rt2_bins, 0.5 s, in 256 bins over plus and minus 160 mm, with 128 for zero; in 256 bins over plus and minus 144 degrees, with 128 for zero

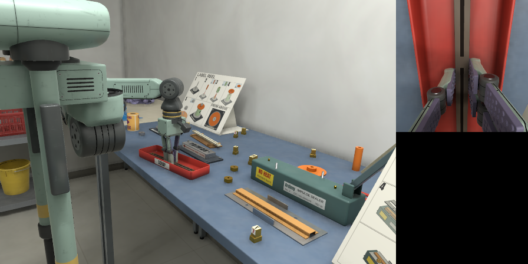R 510 121 874, 0 0 -100, -98 -18 0, 16. Base. Camera 17 -745 1246, 55 79 -27, 82 -56 2

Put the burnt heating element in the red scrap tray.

0 128 128 128 128 128 128 192 128 128 128
